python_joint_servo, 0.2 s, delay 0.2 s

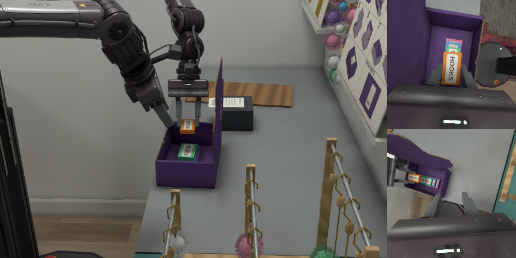R joints 47 73 -66 120 -51 -13 107, 446 -205 269, 32 37 -87, 33 -91 -26, 45. L joints 73 32 -115 85 -34 3 53, 462 61 119, 2 -42 -91, -100 -5 0, 39. Torso joints 906. Base. Camera 634 -1277 767, -10 89 -44, 99 11 -2
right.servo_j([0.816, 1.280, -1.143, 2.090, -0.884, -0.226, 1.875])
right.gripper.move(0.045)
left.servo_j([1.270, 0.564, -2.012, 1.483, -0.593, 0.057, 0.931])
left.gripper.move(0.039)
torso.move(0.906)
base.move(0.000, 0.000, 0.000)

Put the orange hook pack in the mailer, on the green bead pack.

right.servo_j([0.815, 1.282, -1.144, 2.093, -0.881, -0.227, 1.875])
left.servo_j([1.160, 0.425, -2.035, 1.271, -0.529, 0.100, 0.844])
left.gripper.move(0.056)
